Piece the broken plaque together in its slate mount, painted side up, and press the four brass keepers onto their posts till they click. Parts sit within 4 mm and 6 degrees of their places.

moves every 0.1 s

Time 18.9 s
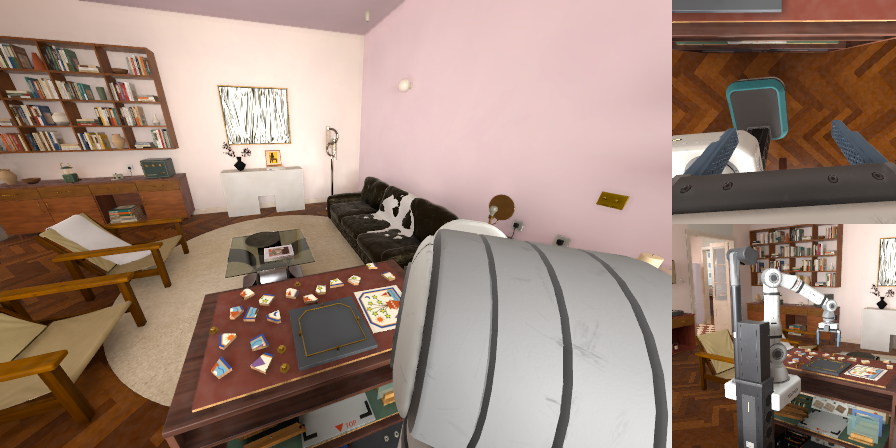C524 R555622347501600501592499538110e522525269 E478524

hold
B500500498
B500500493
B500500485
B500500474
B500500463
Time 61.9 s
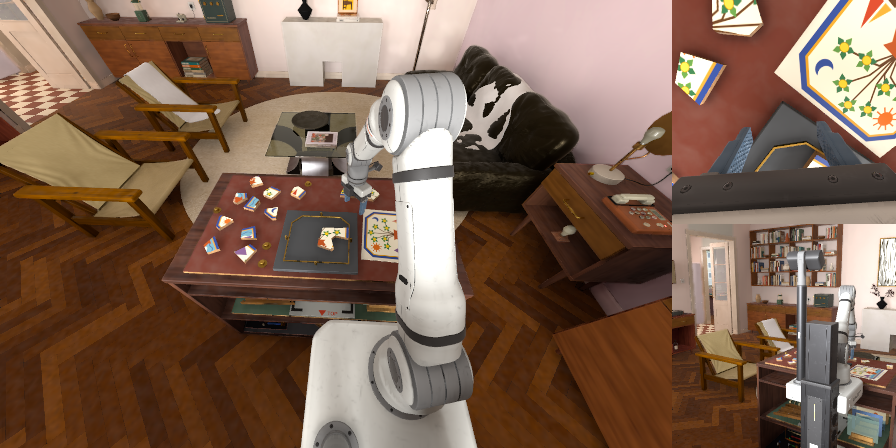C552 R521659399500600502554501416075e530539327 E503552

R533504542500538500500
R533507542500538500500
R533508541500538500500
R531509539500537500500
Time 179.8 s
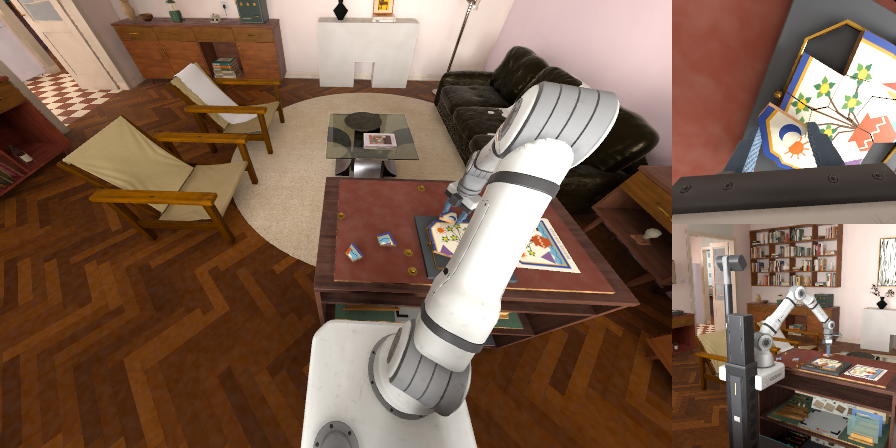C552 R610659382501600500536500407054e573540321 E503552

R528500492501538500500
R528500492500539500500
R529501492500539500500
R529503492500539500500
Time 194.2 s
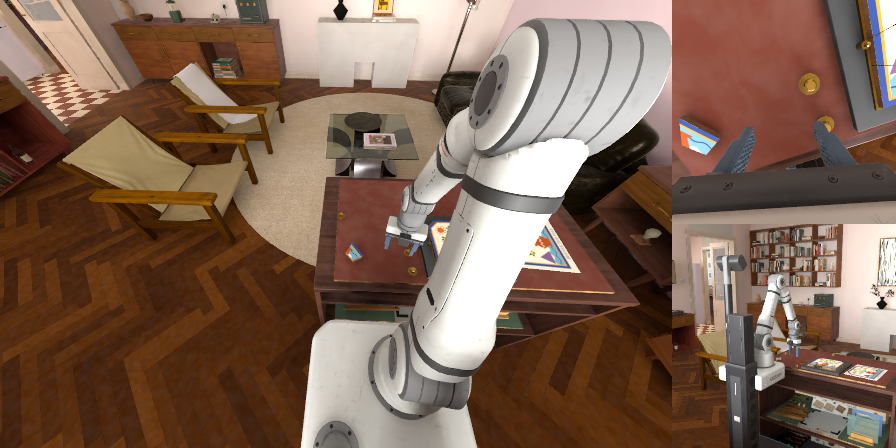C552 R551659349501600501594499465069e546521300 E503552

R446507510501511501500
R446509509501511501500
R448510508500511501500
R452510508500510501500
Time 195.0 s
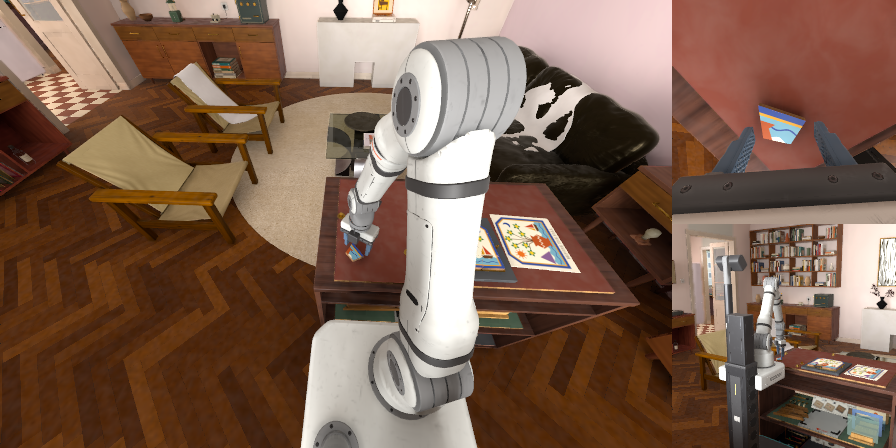C552 R520665354500600501584500446069e530526308 E503552

hold
hold
R500503500
R500507500
R500510500
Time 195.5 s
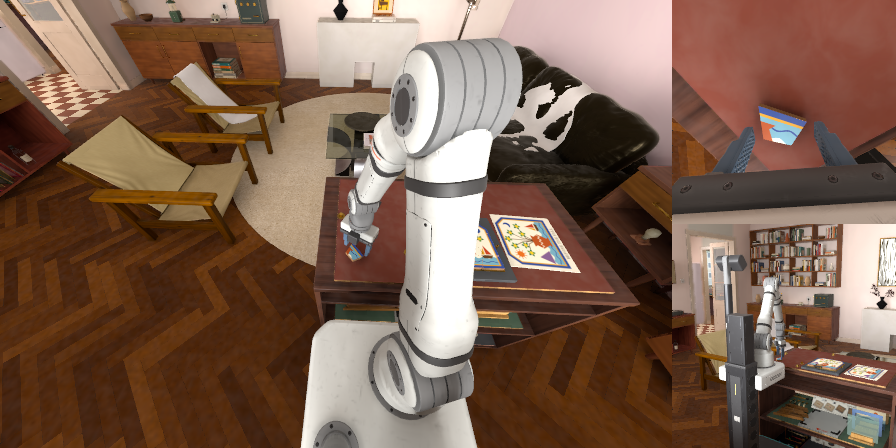C552 R520667354500600501584501446069e530527310 E503552

R500512500
R500512500
R500510500
R500507500
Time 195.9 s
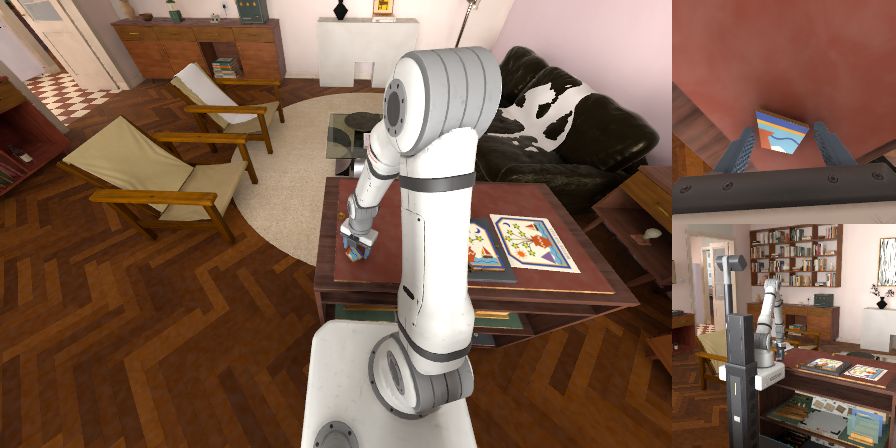C552 R520671354500600501584501446069e529529314 E503552

R500504500
hold
R500500500
R500500500500501500488
hold
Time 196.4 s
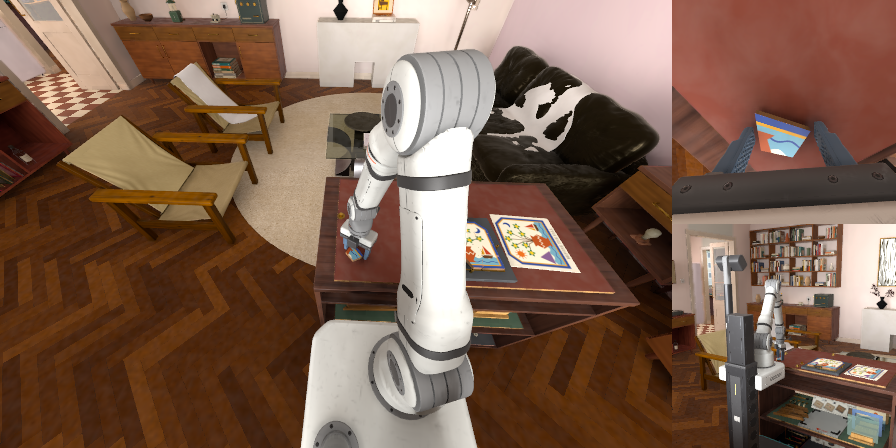C552 R520672354500600501584501445069e528530315 E503552

hold
hold
hold
hold
R500496500500500500497
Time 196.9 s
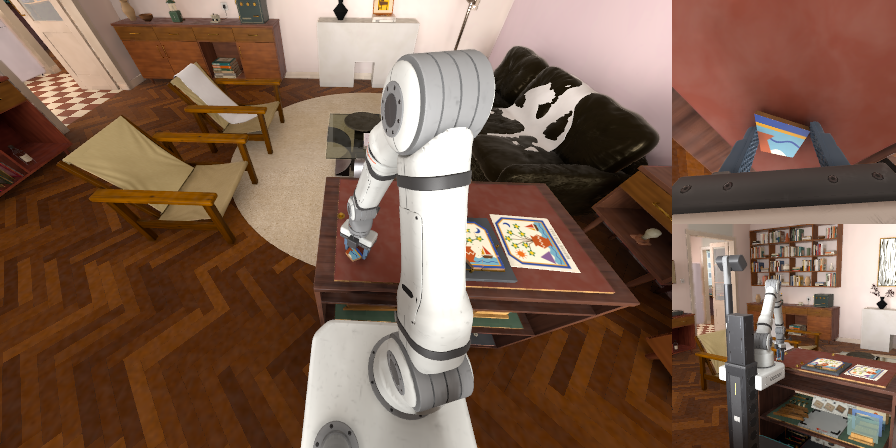C552 R520672354500600501583501445060e528530315 E503552

R500491500500500500497
R500485499501500500497
R501480499
R508478498500506500500
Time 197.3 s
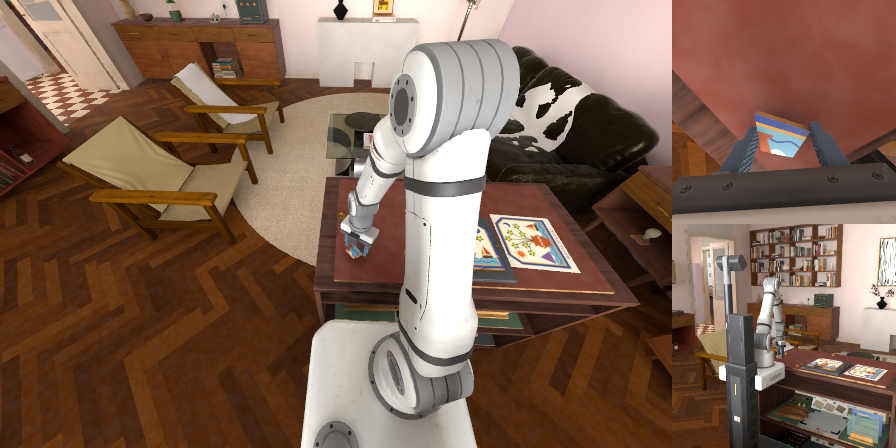C552 R520666354500600502583501444060e530527310 E503552

R517478498500513500500
R531483495500523500500
R543488493500532500500
R551494491500537500500
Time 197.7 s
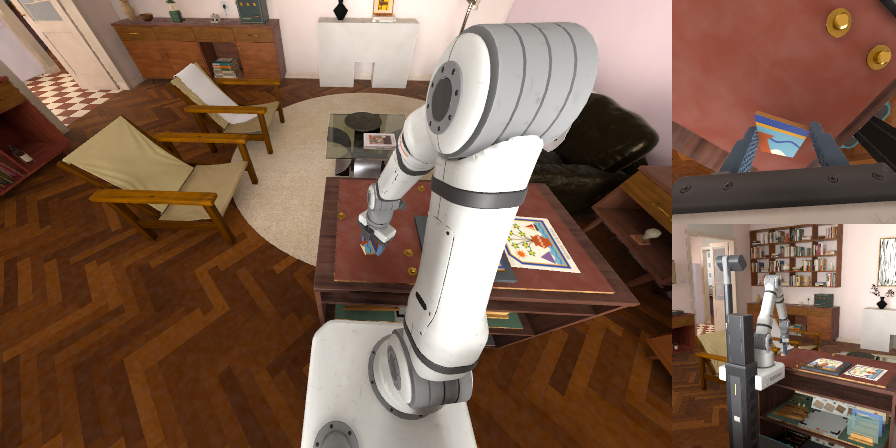C552 R534659352500600502557502418060e537522302 E503552

R554498491500539500500
R556500491500540500500
R556500491500540499500
R556500491499539499500
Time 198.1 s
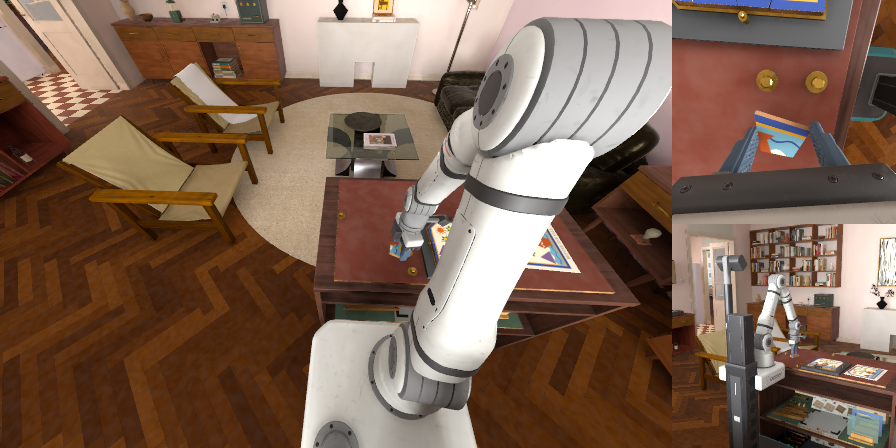C552 R557659348500600502503502400060e547521299 E503552

R556500491499539499500
R556501491500540499500
R556502491500540499500
R556503491500539500500
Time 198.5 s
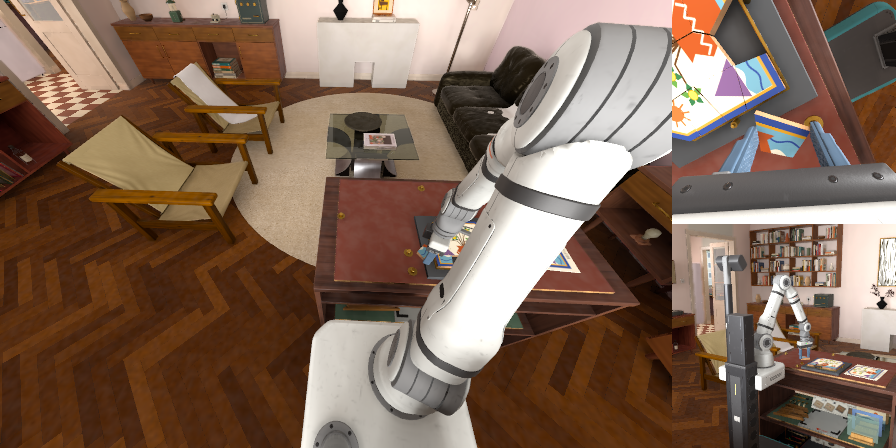C552 R581659344500600501449501414060e557522298 E503552

R556505491500539500500
R554506491500538499500
R549505492499536499500
R538504494499528499500
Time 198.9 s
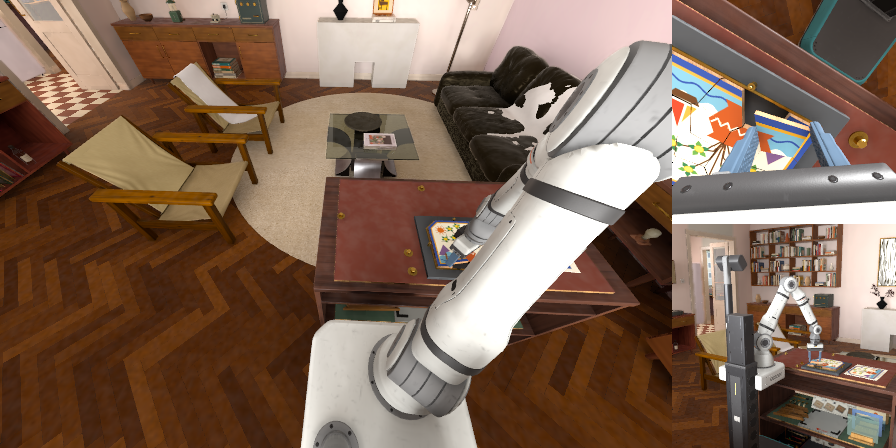C552 R602661340500600501412500452060e568525299 E503552

R526503496500519499500
R512501498500510500500
R504500500
hold
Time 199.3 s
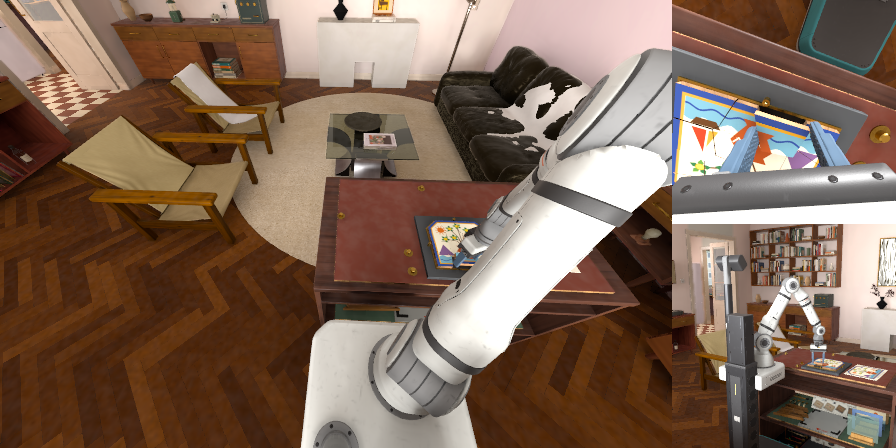C552 R607662339500600501407500464060e572527299 E503552

R500500500500499499500
hold
hold
R500502500
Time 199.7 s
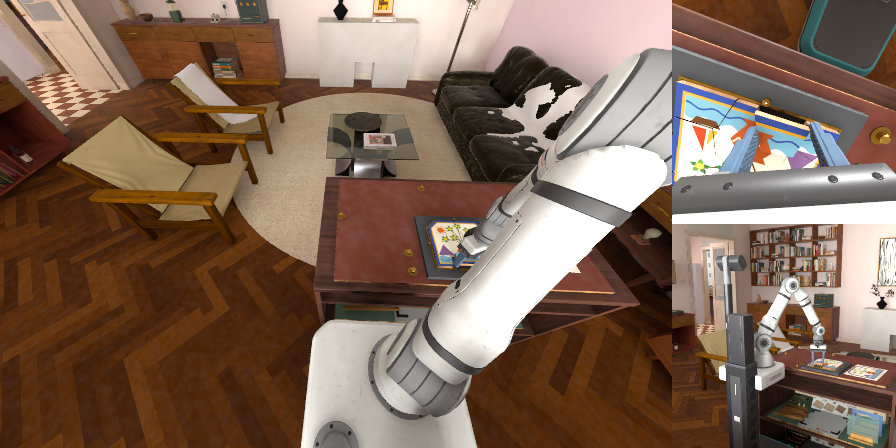C552 R607662339501600501407501463060e572527299 E503552

R500505499
R500507499501501500500
R500507500
R500506500
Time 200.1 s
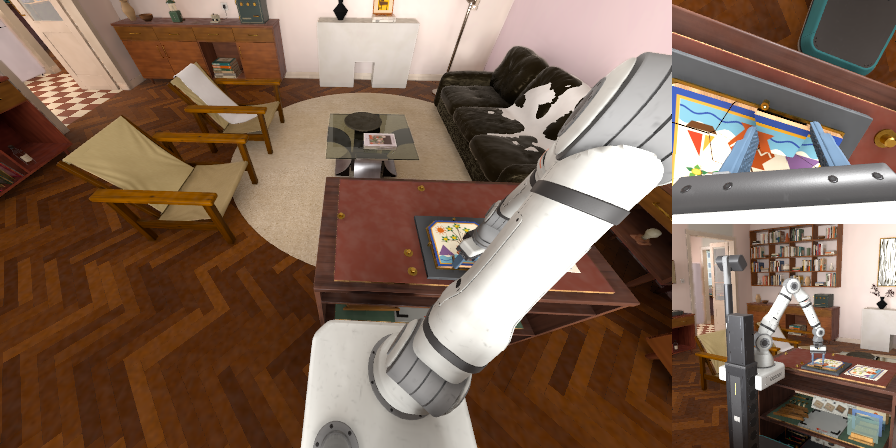C552 R607665339501600501407501464060e574528300 E503552

R500505501
R500505501
R500504502
R500503501
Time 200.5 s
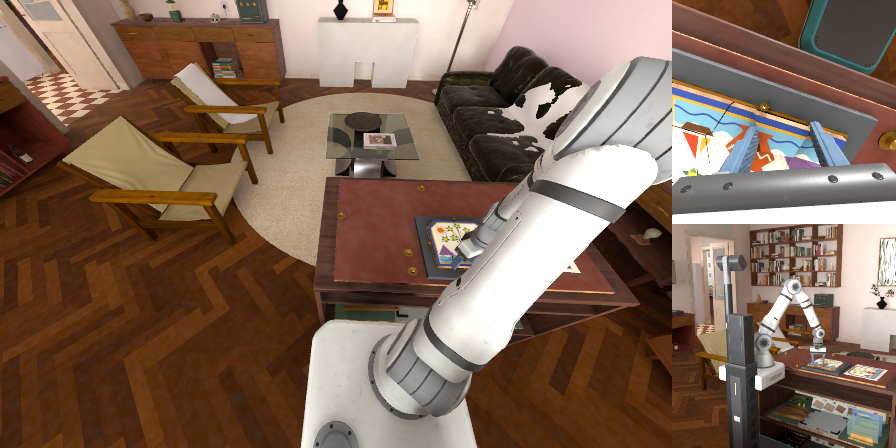C552 R607667339501600501407501464060e575529302 E503552

R500502500
hold
R500500500500500500504
hold
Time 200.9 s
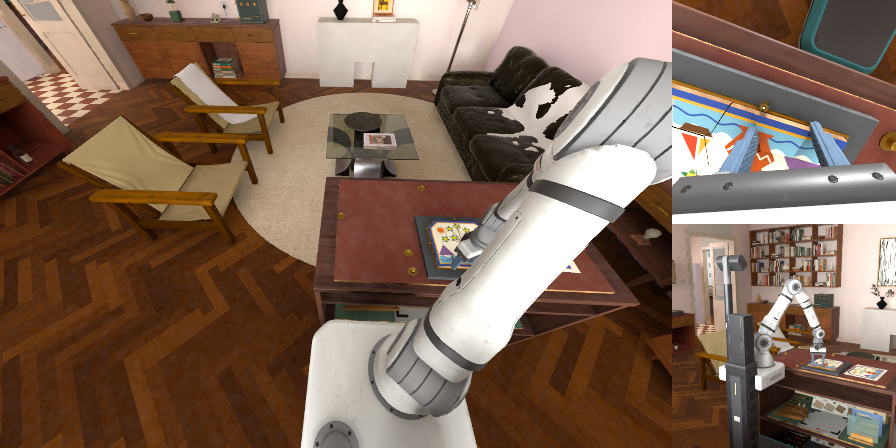C552 R607667339501600501407501464060e575529302 E503552

hold
hold
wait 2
R500496500
R500492500
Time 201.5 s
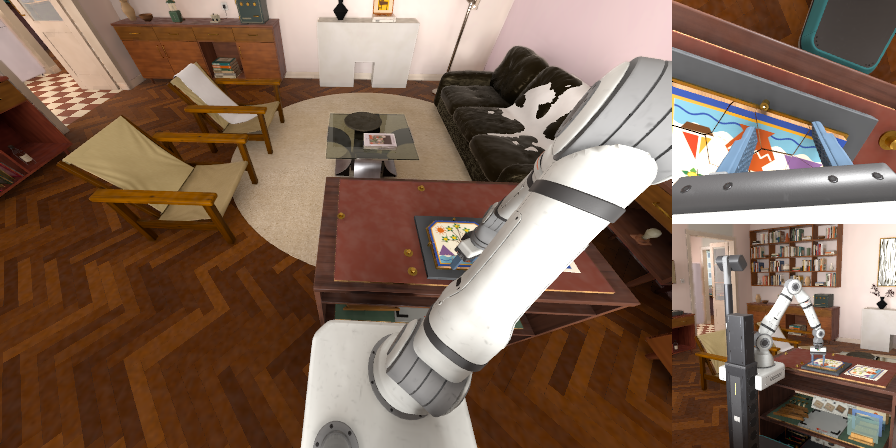C552 R607666339501600501407501464064e575529302 E503552

R500486500
R499482500
R494483499
R487489499500500500463
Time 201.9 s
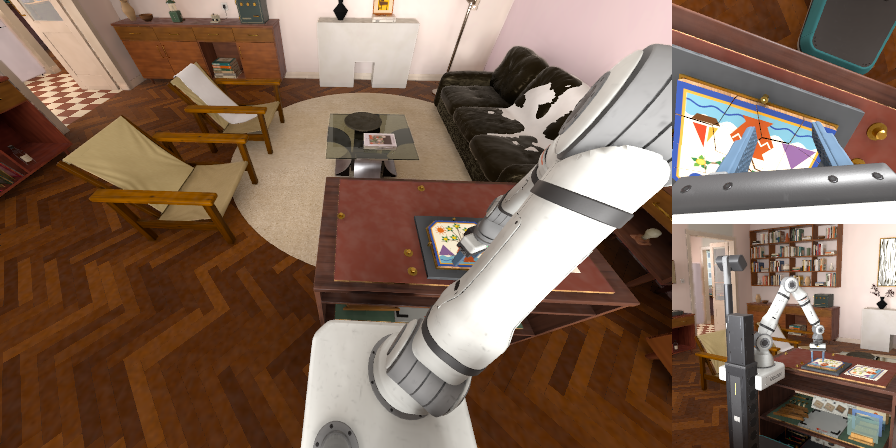C552 R605660339501600502407502464064e571526298 E503552

R476495498
R467498497499501500500
R461501496
R459503497500501501500
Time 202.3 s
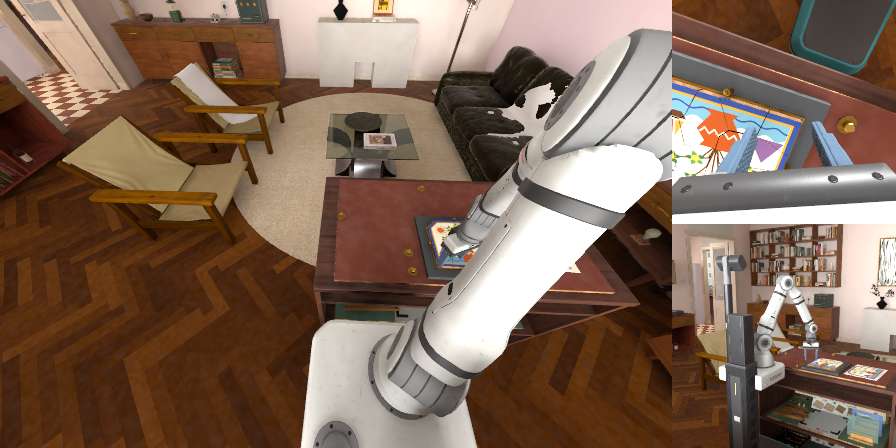C552 R591660338501600501406501465062e564523296 E503552

R458506496500502501500
R458508496
R460509496
R464508497500501501500
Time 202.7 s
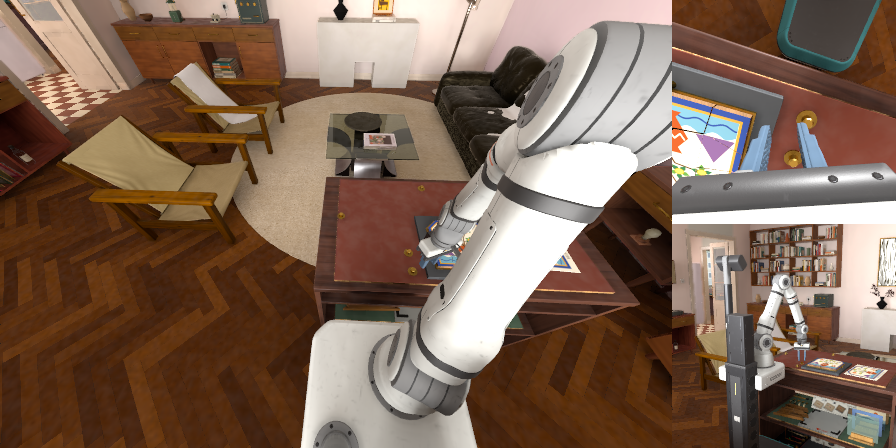C552 R574663337501600501406501467027e557522297 E503552

R472507498
R481505499
R491502499
hold
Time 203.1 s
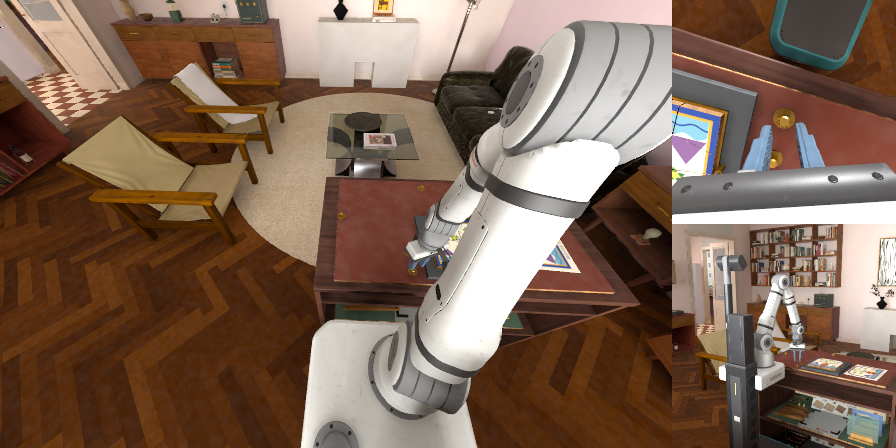C552 R567665336500600501405500467027e554522299 E503552

hold
R500500500
R500501500
R500504500
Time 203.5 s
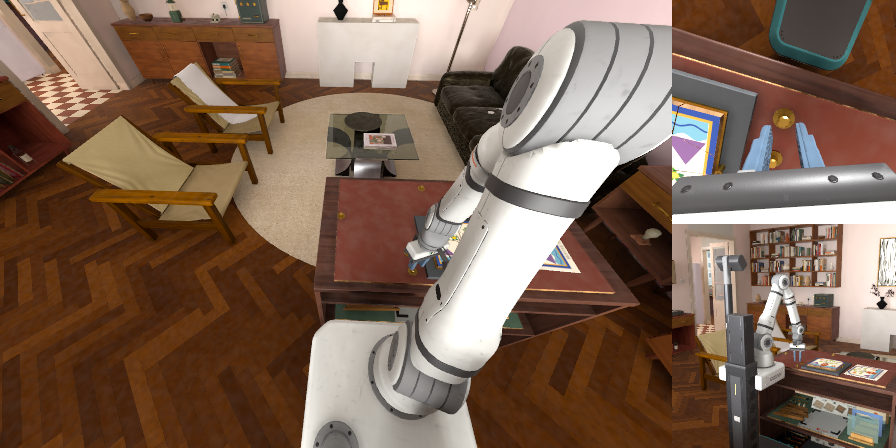C552 R567665336500600501405500467027e554522299 E503552

R500508500
R500513500
R500516500
R500516500
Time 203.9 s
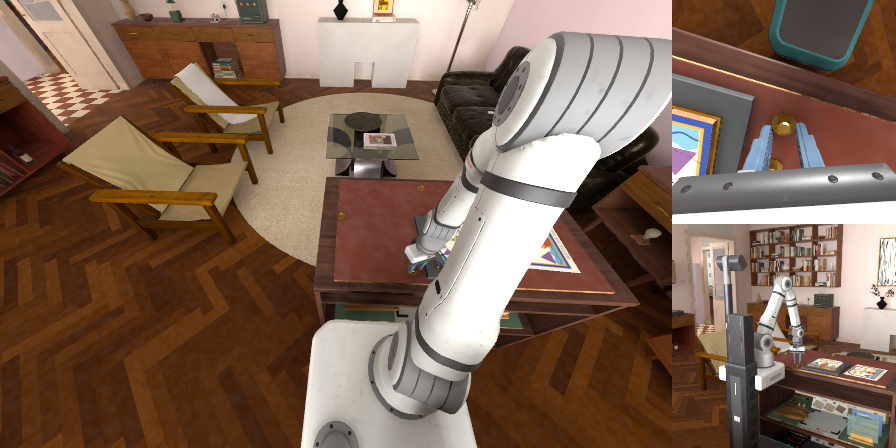C552 R567671336500600501405500467027e556524304 E503552

R500513500
R500509500
R500505500
R500502500
